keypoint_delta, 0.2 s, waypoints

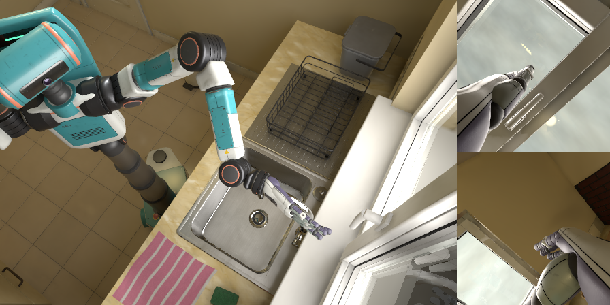R -619 528 186, 99 10 -4, -4 0 -100, 93, tips 15 -10 122, 21 103 119, 4 105 123, -13 105 119, -28 101 98. L 151 801 249, 98 -6 17, -17 -6 98, 19, tips 56 -104 74, 27 -140 92, 4 -134 112, -18 -136 99, -40 -120 81. Camera 2295, -8 90 43, 100 9 0

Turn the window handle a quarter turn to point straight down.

R500500499501501501501501501 L449500517498501510501502495t500500500i500500499m501485485r501495494l500500500
